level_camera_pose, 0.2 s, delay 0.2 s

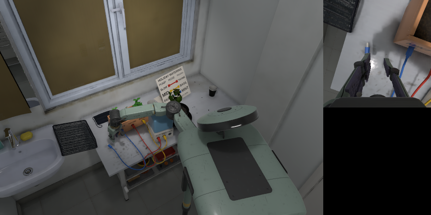R -324 1310 1054, -17 98 12, 61 0 79, 33. Base. Camera 1404, 0 70 72, 100 0 0
R419828514483598512561500579033 B500500500

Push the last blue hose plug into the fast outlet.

B468563475
